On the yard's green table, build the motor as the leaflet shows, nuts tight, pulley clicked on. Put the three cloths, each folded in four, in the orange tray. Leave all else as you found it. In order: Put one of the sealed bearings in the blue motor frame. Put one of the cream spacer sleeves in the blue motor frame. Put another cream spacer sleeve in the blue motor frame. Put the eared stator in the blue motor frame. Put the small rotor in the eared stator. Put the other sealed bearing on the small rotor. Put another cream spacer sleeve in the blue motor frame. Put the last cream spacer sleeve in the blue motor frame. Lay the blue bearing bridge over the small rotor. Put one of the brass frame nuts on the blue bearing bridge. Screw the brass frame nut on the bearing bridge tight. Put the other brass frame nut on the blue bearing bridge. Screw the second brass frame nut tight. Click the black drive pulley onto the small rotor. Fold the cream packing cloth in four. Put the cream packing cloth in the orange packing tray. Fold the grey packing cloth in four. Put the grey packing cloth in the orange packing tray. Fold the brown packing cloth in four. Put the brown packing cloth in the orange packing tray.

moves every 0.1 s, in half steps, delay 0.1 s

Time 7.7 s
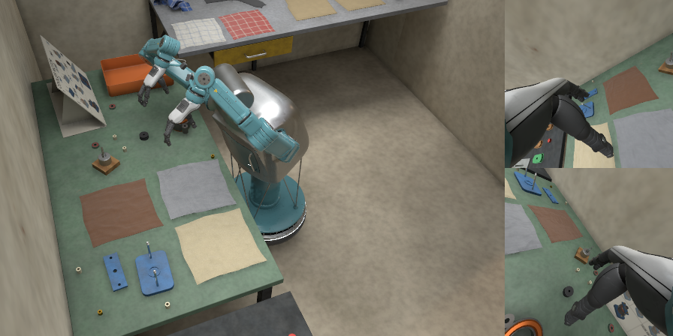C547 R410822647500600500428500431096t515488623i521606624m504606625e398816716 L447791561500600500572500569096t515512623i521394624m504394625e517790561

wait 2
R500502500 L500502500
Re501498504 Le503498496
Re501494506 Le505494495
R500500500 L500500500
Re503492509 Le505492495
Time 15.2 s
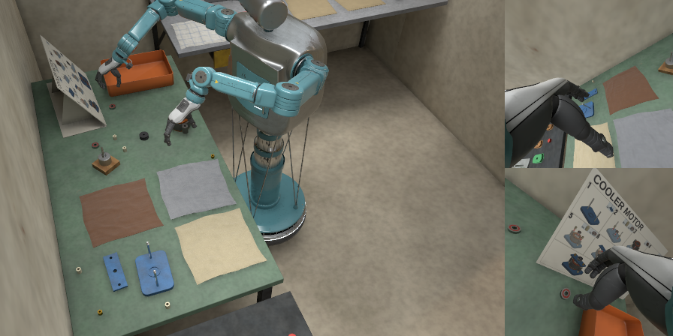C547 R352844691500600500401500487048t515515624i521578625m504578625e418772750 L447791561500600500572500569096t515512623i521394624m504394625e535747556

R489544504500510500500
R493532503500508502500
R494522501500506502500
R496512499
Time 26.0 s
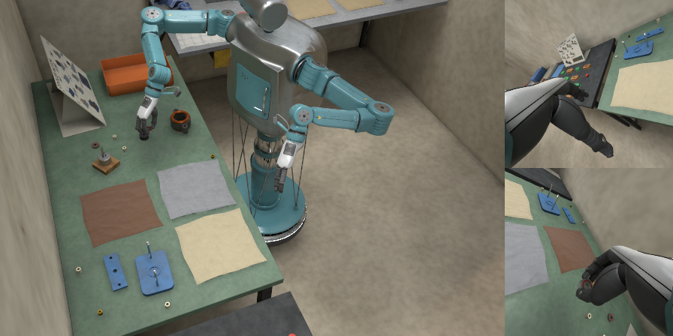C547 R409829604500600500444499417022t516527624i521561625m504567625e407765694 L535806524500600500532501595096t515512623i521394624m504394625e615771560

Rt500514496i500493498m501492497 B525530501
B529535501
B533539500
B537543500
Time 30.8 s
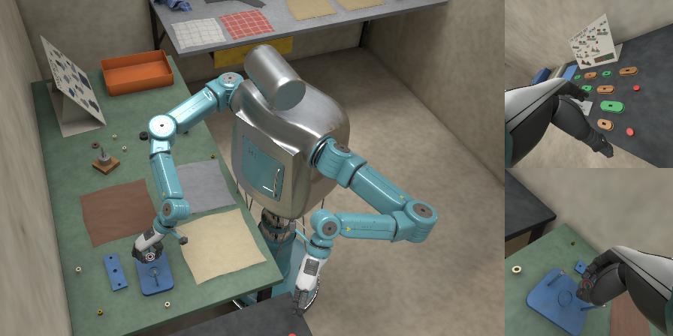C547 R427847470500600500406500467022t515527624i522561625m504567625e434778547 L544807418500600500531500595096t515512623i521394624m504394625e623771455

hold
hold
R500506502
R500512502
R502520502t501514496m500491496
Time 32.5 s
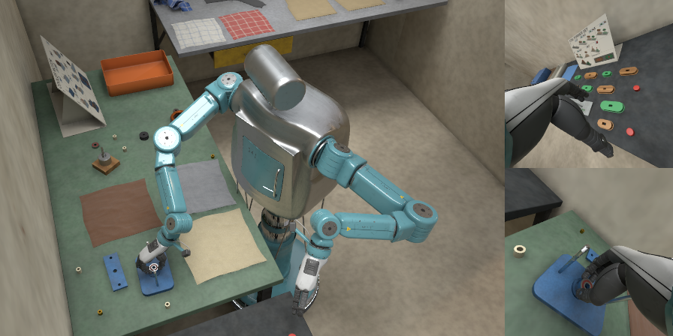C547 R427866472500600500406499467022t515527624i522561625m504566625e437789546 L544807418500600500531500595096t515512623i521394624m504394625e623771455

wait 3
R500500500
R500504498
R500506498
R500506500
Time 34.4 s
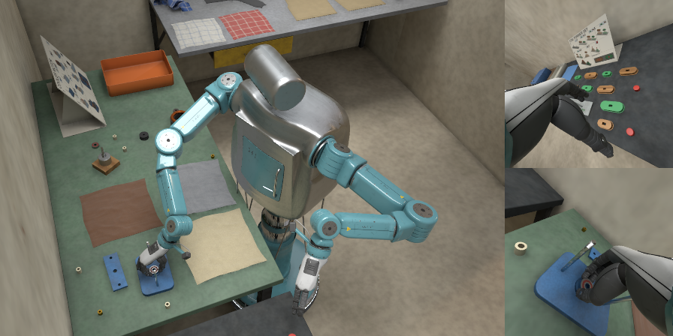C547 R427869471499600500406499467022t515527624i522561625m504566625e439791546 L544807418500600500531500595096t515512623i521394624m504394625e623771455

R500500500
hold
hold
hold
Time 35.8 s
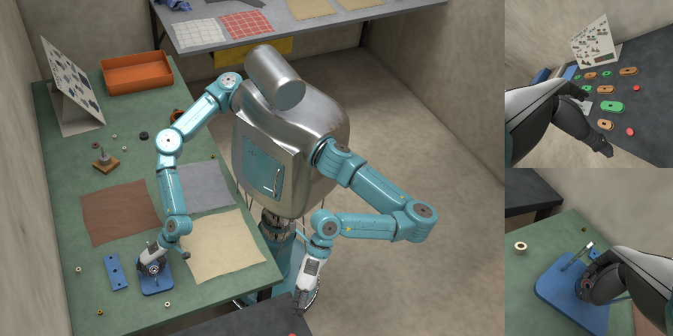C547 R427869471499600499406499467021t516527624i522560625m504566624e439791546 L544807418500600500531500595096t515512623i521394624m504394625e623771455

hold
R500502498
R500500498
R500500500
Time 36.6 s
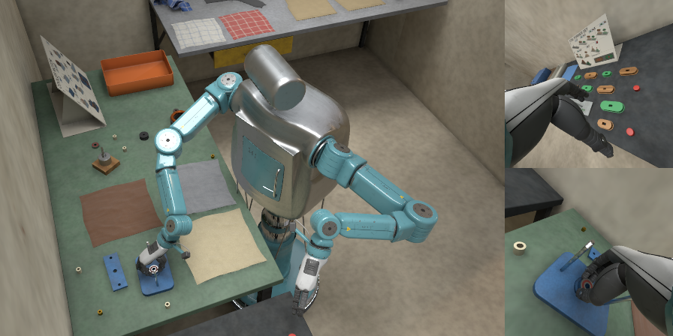C547 R427869472500600500406499467021t516527624i522561625m504566624e438791546 L544807418500600500531500595096t515512623i521394624m504394625e623771455

R500504500t499515496i499494498m501492497
R500506500
R500508500
hold
R501506504
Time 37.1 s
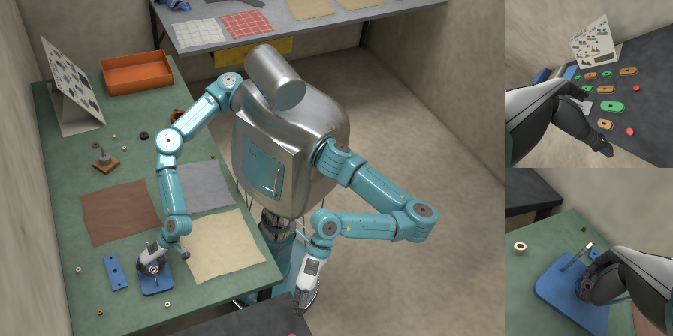C547 R427869471500600499406499467022t515527624i521561625m504566625e439791546 L544806418500600500531500595096t515512623i521394624m504394625e623771455

R503502505
R501502504502500500500
R502502502
R504500501
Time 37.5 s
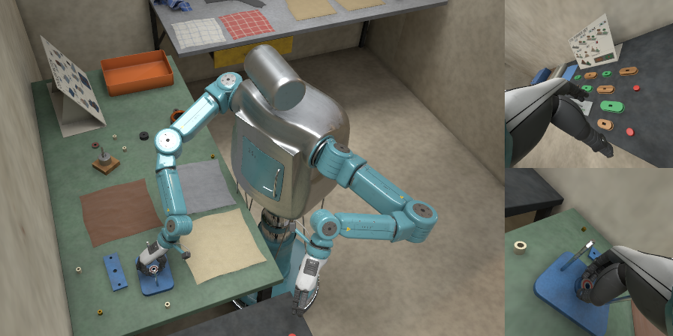C547 R427869472500600500406500467022t514527624i521561625m504567625e438791546 L544807418500600500531500595096t515512623i521394624m504394625e623771455

hold
R502504500t502514497
R502506500
R502508500
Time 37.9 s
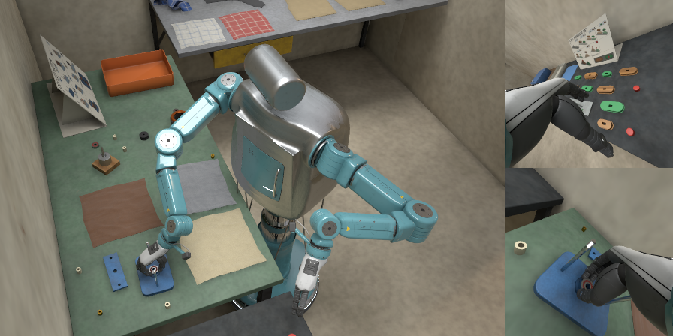C547 R427869471499600500406499467022t514527624i521561625m504567625e439791546 L544806418500600500531500595096t515512623i521394624m504394625e623771455

hold
R504508499
R506504499
R505504497
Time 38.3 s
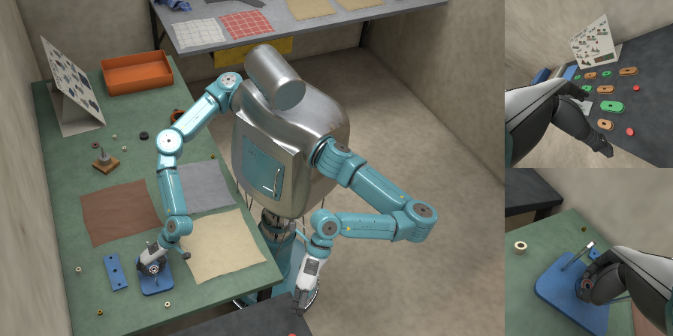C547 R427869471499600500405499467022t515527624i521561625m504567625e439791546 L544807418500600500531500595096t515512623i521394624m504394625e623771455

R505502497
R502500498
R502502500
R502504500
hold
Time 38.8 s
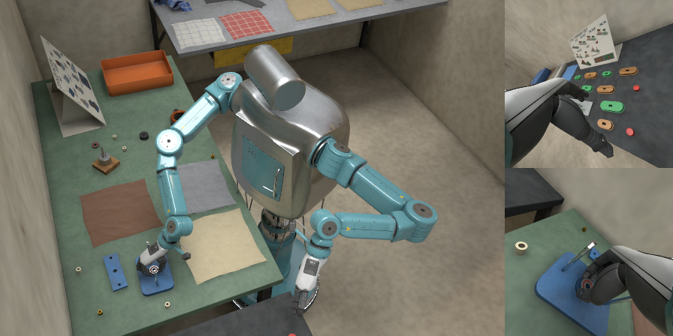C547 R427869471499600500406499467022t515527624i521561625m504567625e439791546 L544807418500600500531500595096t515512623i521394624m504394625e623771455

R502506500
R500506500
R500504498
R498502498
R498502500
R496500501
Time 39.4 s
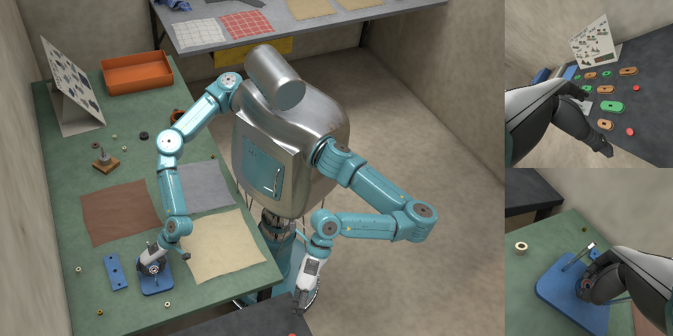C547 R427869471499600500406499467022t515527624i521560624m504566625e439792546 L544807418500600500531500595096t515512623i521394624m504394625e623771455

hold
R496500501
R495498503
hold
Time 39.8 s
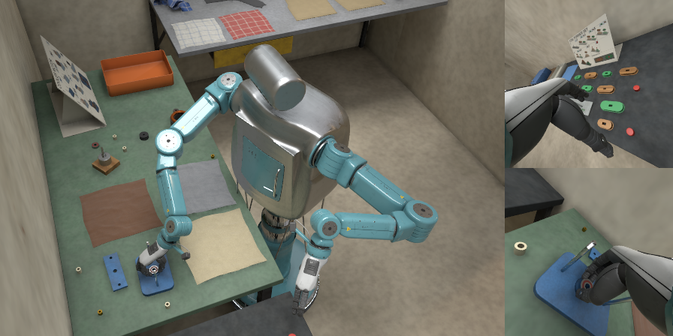C547 R427869471500600500406500467022t516526625i521560624m504566624e439791546 L544807418500600500531500595096t515512623i521394624m504394625e623771455

R498502502
R498504502t499516496
R498506502
R498508500
R500510500
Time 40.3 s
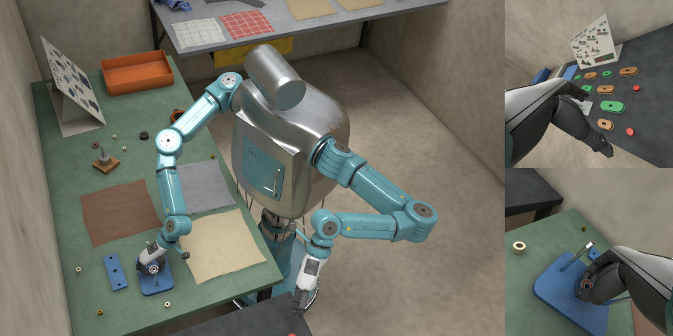C547 R427869471500600500406500467022t517526625i521560624m504565624e439792546 L544806418500600500531500595096t515512623i521394624m504394625e623771455

hold
R500508502
R500506502
R501504504
R501502506
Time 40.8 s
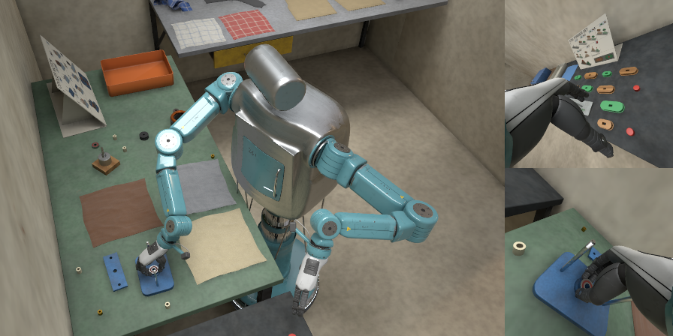C547 R427869471500600500406500467022t516526625i521560624m504565624e439792546 L544807418500600500531500595096t515512623i521394624m504394625e623771455

hold
R504500503
R504502501
R502504500
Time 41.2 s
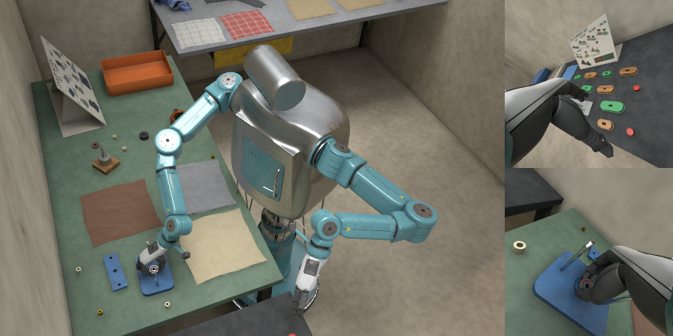C547 R427869472499600500406499467022t516527625i521561625m504566624e438792546 L544807418500600500531500595096t515512623i521394624m504394625e623771455

R502506500t498515495
hold
R502508500
R504506503
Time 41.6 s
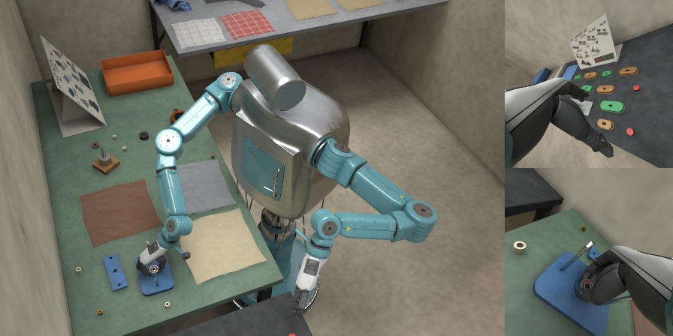C547 R427869471499600500405499467022t516526624i521560624m504566624e439792546 L544807418500600500531500595096t515512623i521394624m504394625e623771455

R508504503
hold
R506502501
R506500501
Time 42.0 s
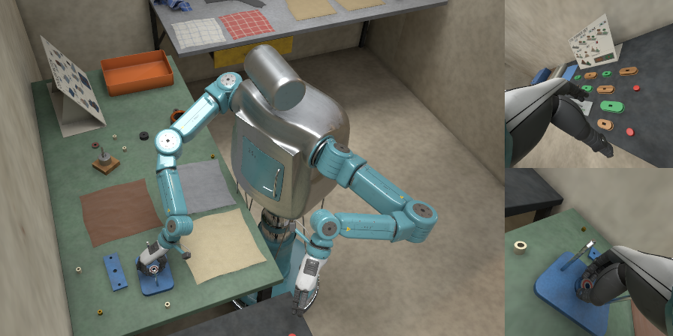C547 R427869472499600500405499467022t515527624i521561625m504567625e439792546 L544807418500600500531500595096t515512623i521394624m504394625e623771455

R504502501
R504504501
R502506500
R502508498
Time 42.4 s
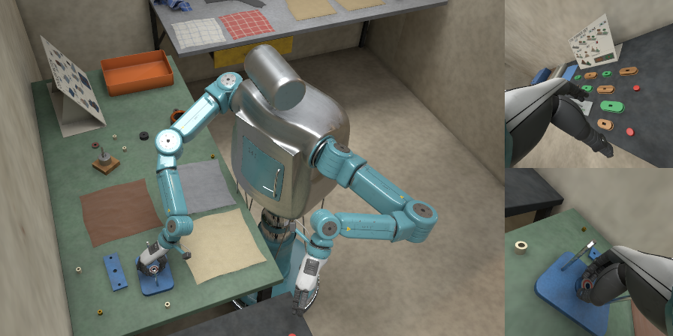C547 R427869471499600500406499467021t515527624i521561625m504567625e439792546 L544807418500600500531500595096t515512623i521394624m504394625e623771455

R504508501
hold
R506504499
R504504499
hold
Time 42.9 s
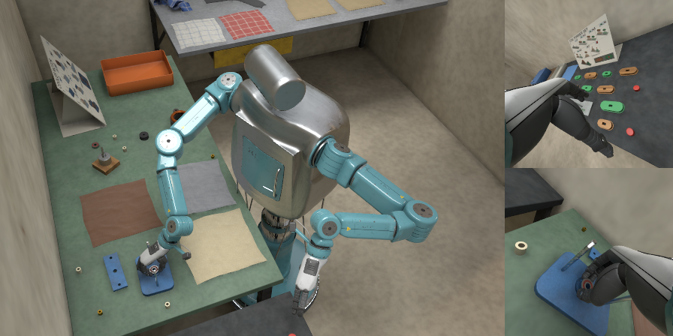C547 R428869471499600500405499467021t514527624i521561624m504567625e439792546 L544807418500600500531500595096t515512623i521394624m504394625e623771455

R503502496t502514496
hold
R503500496
R498498500
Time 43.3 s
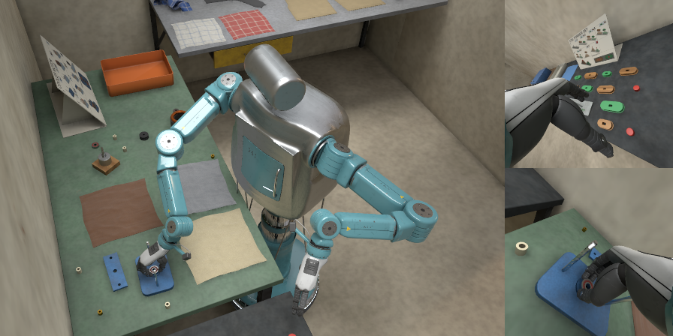C547 R428869471499600500405499467021t514527624i521560624m504567625e439792546 L544807418500600500531500595096t515512623i521394624m504394625e623771455

R498500498
R498502498
R500506498
hold
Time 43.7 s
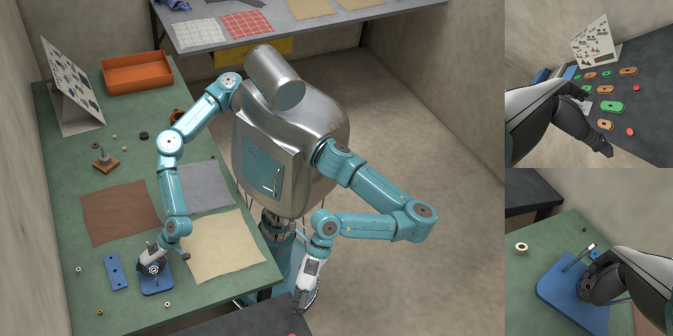C547 R427869471499600500406500467021t514527624i521560624m504567625e439792546 L544807418500600500531500595096t515512623i521394624m504394625e623771455

R500508500t503515496i499496498
hold
R500506502
hold
hold
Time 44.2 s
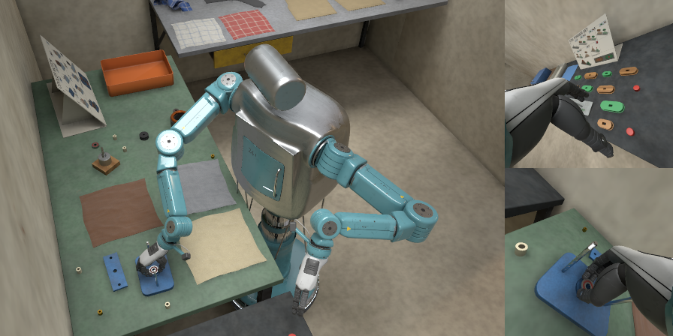C547 R427869471500600500406500467022t514527624i521561624m504566624e439792546 L544807418500600500531500595096t515512623i521394624m504394625e623771455

hold
R498504502
R497502506
R495502505
hold
R499500504
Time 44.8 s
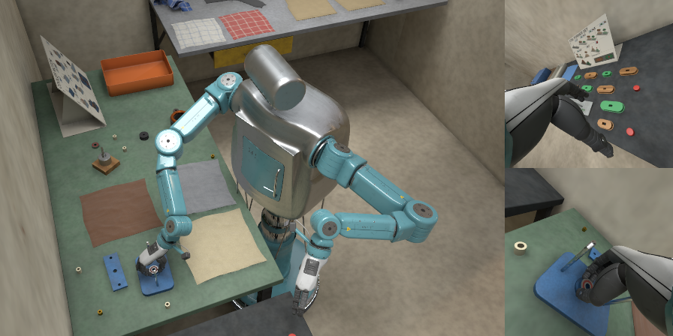C547 R427869471500600500406500467022t516527624i521561624m504566624e439792546 L544807418500600500531500595096t515512623i521394624m504394625e623771455

hold
R500504502
hold
R500506500
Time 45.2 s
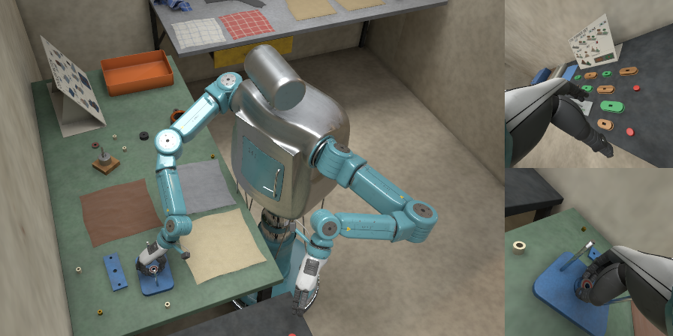C547 R427869472500600500406500467022t517527624i521561624m504566624e438792546 L544807418500600500531500595096t515512623i521394624m504394625e623771455

Rt498515497i500494499
R504504501
R504502501
R502502500
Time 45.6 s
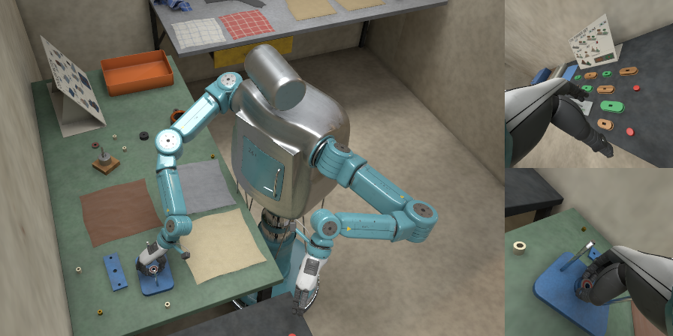C547 R427869471500600500406500467021t516528624i521561625m504567625e439792546 L544807418500600500531500595096t515512623i521394624m504394625e623771455

R502500500
hold
R502502498
R500504498
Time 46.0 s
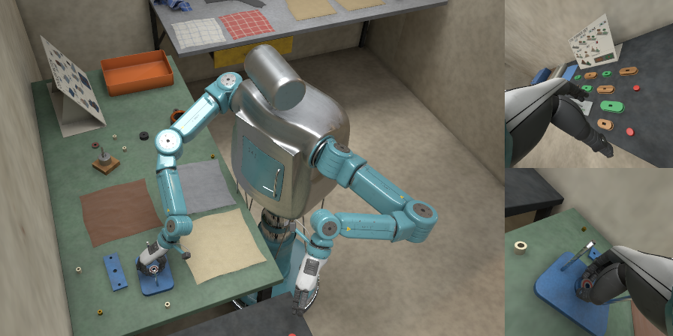C547 R427869471500600500406500467021t516527624i521561625m504567625e439792546 L544807418500600500531500595096t515512623i521394624m504394625e623771455

R500506500
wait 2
R502504502
R500502502
hold
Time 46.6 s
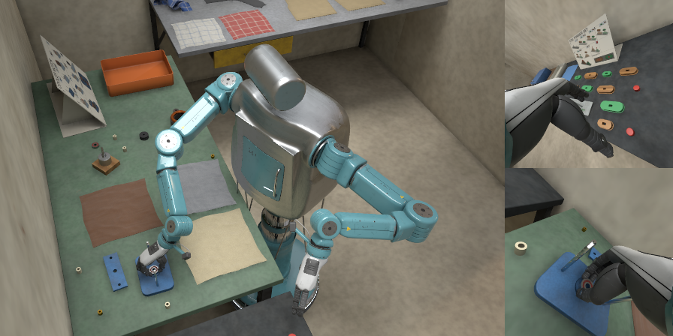C547 R427869471499600500406499467021t515527625i521561625m504567625e439792546 L544807418500600500531500595096t515512623i521394624m504394625e623771455

R500500502
R500498502
R500500500
R500504500
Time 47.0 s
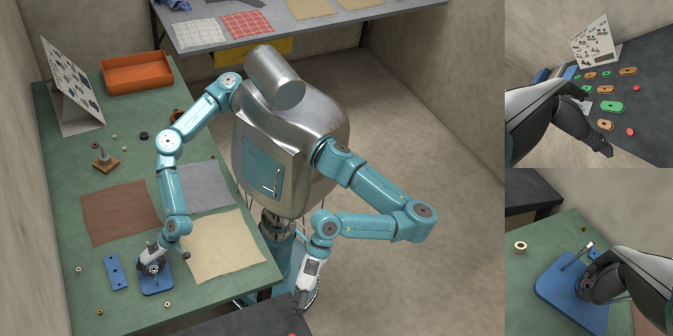C547 R427869471500600500406500467022t515527625i521561625m504567625e439792546 L544807418500600500531500595096t515512623i521394624m504394625e623771455

R500506500
R500506500
hold
R500504498
R500502500
R498502500
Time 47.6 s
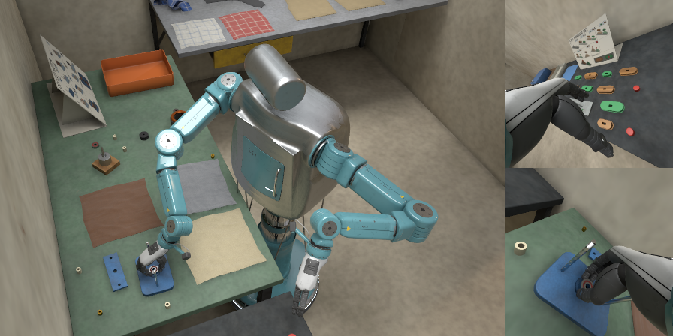C547 R427869471500600500406500467021t514527625i521561625m504567625e439792546 L544807418500600500531500595096t515512623i521394624m504394625e623771455

R498500500
hold
hold
R500496502
R498498502
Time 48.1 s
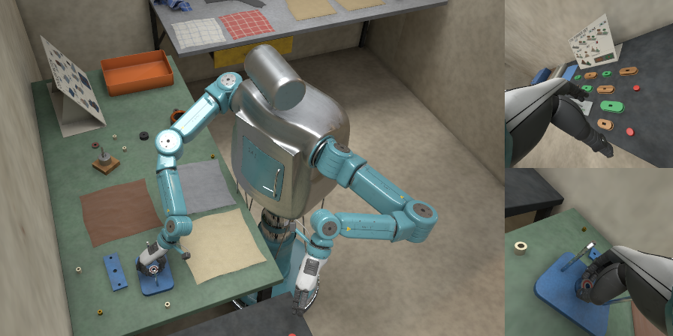C547 R427869471500600500406500467022t515527625i521561625m504567625e439792546 L544807418500600500531500595096t515512623i521394624m504394625e623771455

R498502500
R500506500t502515495
R500506500
R500508500
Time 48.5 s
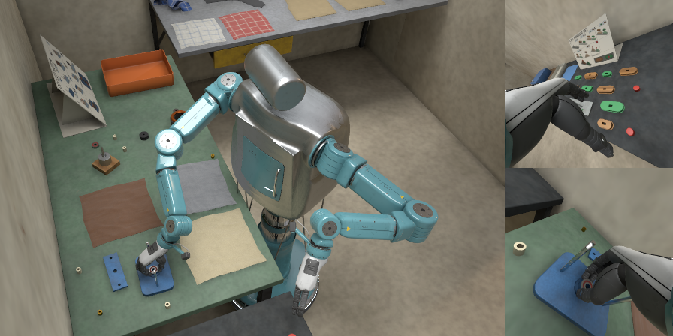C547 R427869471499600500406500467021t515527624i521561625m504567625e439792546 L544806418500600500531500595096t515512623i521394624m504394625e623771455

R502506500
R502504502
R502502500
hold
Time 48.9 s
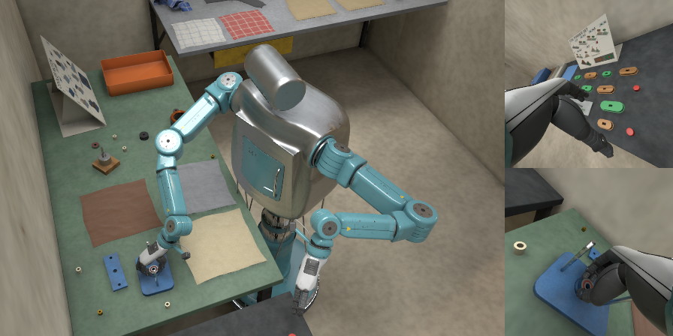C547 R427869471499600500406500467021t515527624i521561625m504567625e439792546 L544807418500600500531500595096t515512623i521394624m504394625e623771455

R502500500
hold
R502502500
R502504500
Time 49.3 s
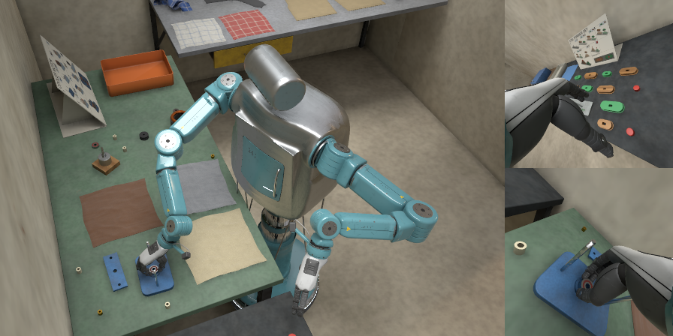C547 R427869471499600500406500467021t515527624i521561625m504567625e439792546 L544807418500600500531500595096t515512623i521394624m504394625e623771455

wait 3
R502502500
R504502501
hold
R502500500
hold
hold
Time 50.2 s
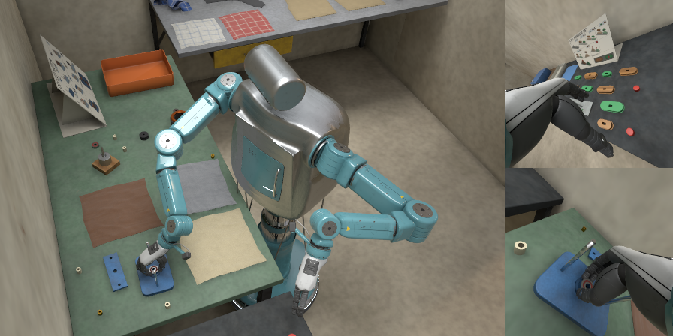C547 R427869471499600500406499467021t515527624i521561625m504567625e439792546 L544807418500600500531500595096t515512623i521394624m504394625e623771455

R502504500
hold
R500506498
R502506500
R504504501
R504502499
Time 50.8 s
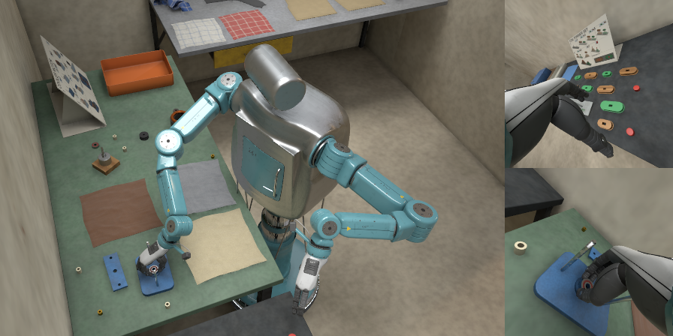C547 R427869471499600500406499467021t515527624i521561625m504567625e439793546 L544806418500600500531500595096t515512623i521394624m504394625e623771455

R502502498
R502500498
hold
hold
R502502500t500514497
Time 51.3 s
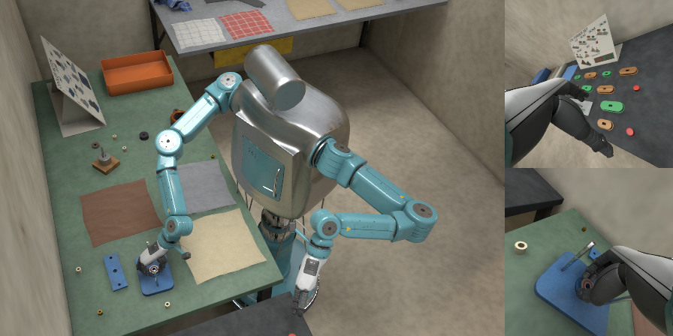C547 R427869471499600500406499467021t515527624i521561625m504567625e439793546 L544807418500600500531500595096t515512623i521394624m504394625e623771455

R500504500
hold
R502506498
hold
R500504500
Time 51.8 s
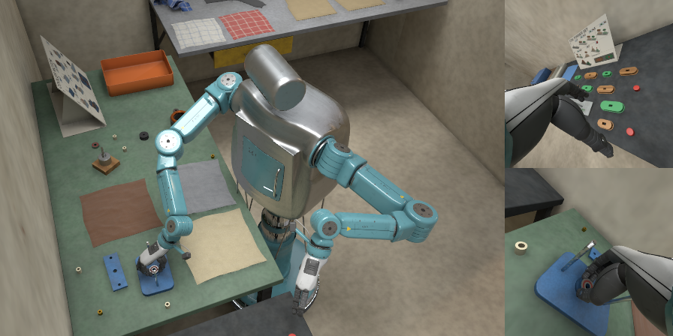C547 R427869471499600500406499467021t515527624i521561625m504567625e439793546 L544807418500600500531500595096t515512623i521394624m504394625e623771455

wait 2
R500502500t501510498i500497499m500494498
Rt500502500i500499500m500499500
R500500500t500499500i500501500m500501500
Rt500499500i500502500m500501500
Rt500498500i500502500m500502500
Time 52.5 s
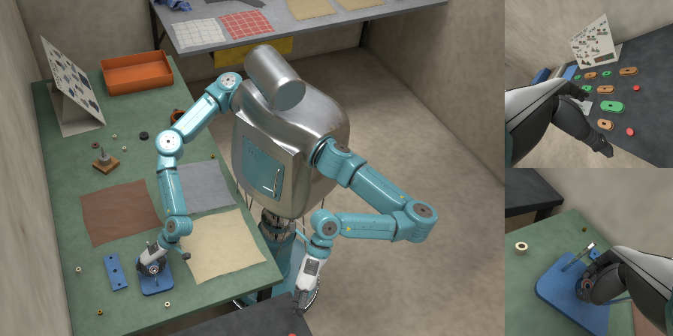C547 R427869471499600500406500467024t515526625i521562625m504568625e439793546 L544807418500600500531500595096t515512623i521394624m504394625e623771455

Rt500497500i500502500m500502500
Rt500494500i500510500m500507500
Rt500493500i499513500m500509500
Rt500495500m501510500
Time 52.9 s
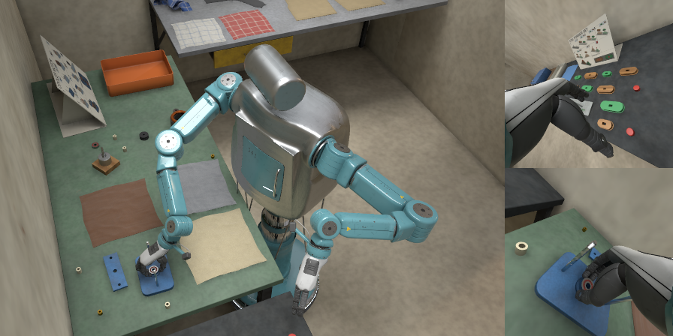C547 R428869471500600500406500467030t515523625i521566625m504571625e439793546 L544807418500600500531500595096t515512623i521394624m504394625e623771455

R500500500i500504500m500502500
Rm500498500
Rm500496500
hold
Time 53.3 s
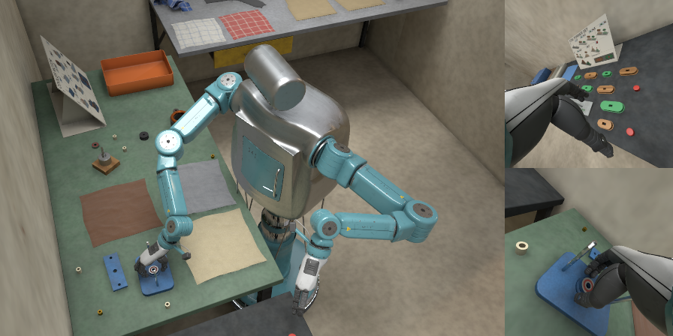C547 R428869471500600500406500467043t515518624i521576625m504578625e439793546 L544807418500600500531500595096t515512623i521394624m504394625e623771455

hold
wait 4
R500494502
R500488502
R499482504
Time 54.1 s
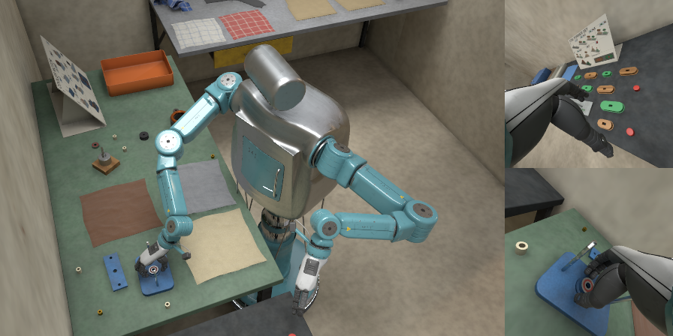C547 R427868471499600500406500467042t515518624i521575625m504575625e438792547 L544807418500600500531500595096t515512623i521394624m504394625e623771455

R499480504
R497478504
R497478504
R499484504
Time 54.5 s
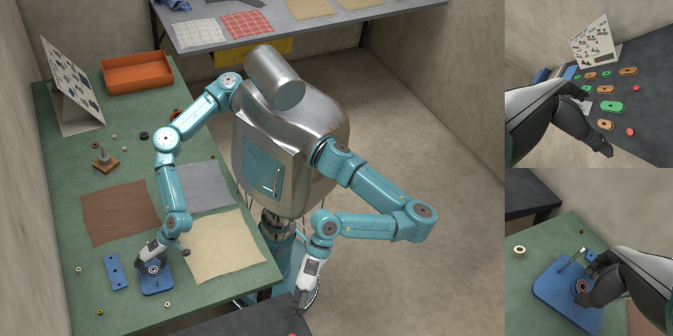C547 R427864472499600500406500467042t515518624i521575625m504575625e437790548 L544807418500600500531500595096t515512623i521394624m504394625e623771455

R500490502
hold
R500498500
hold
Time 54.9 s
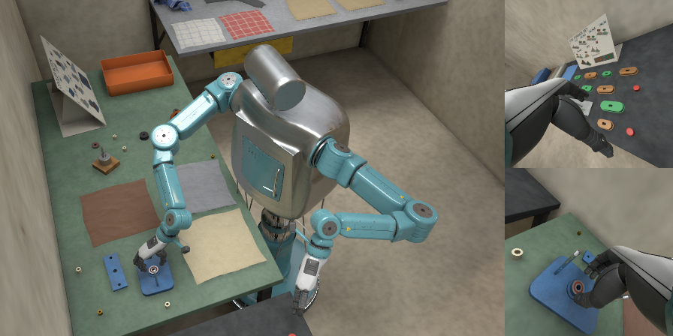C547 R427862472500600500406500467042t515518624i521575625m504575625e435789548 L544807418500600500531500595096t515512623i521394624m504394625e623771455

hold
Rt501500500
Rt516506500i500511501m500505502
Rt541528492i502533496m500524503
Rt551549477i504555482m500549497
Rt536564461i505551475m500563482
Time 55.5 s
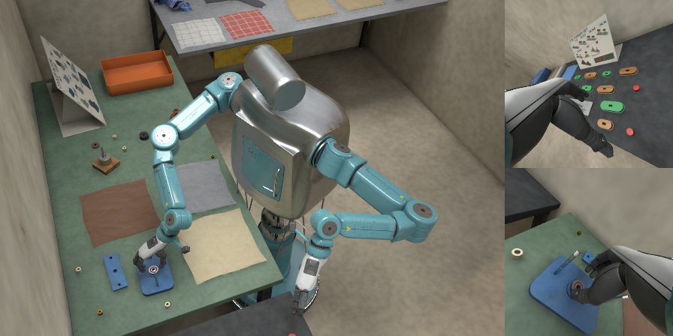C547 R427862472500600500406500467046t533525624i522588626m504583627e435789548 L544807418500600500531500595096t515512623i521394624m504394625e623771455

Rt505562455i503533478m500548479
Rt486551462i502514488m500528480
Rt484527480m500507494
Rt491505498i497491509m500493506
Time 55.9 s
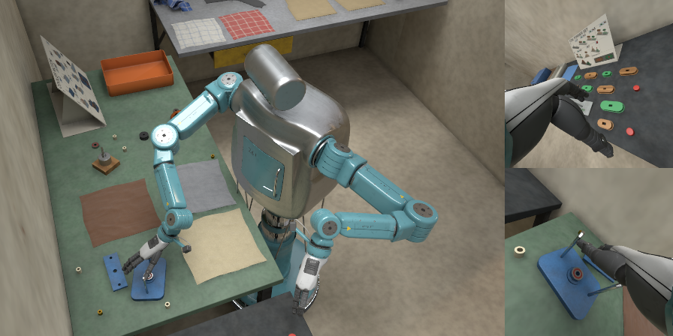C547 R428862473499600500406499466034t569594579i526640601m504647608e435789548 L544807418500600500531500595096t515512623i521394624m504394625e623771455

Rt497486510i491462525m499453520
Rt490471514i491430527m500410501
R500500500t477459509i495422514m502411467
Rt469456497i499442501m503444452
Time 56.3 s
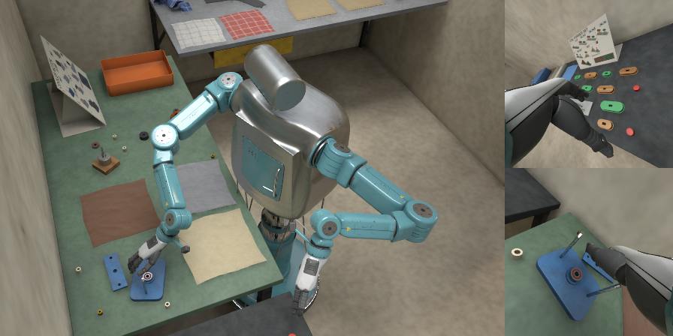C547 R427862472500600500406500467000t551583587i517591628m503578621e435789548 L544807418500600500531500595096t515512623i521394624m504394625e623771455

Rt475468493i500472496
Rt486483494i500489497
Rt494494498i500497499m500499494
Rt499498499i500499500
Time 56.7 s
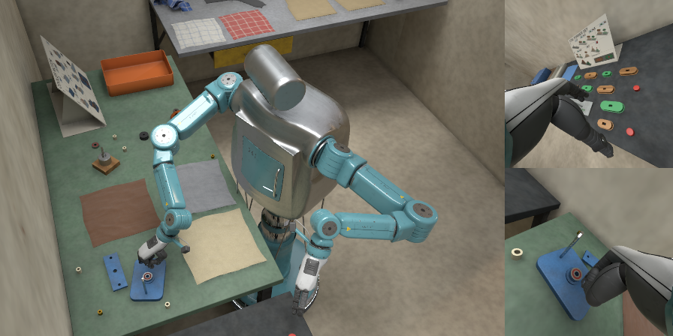C547 R427862473500600500406500467000t523546582i517549625m506543578e435789548 L544807418500600500531500595096t515512623i521394624m504394625e623771455

R496502497t498498499i500499500
R495502493i500499500
R492504489
R490506486
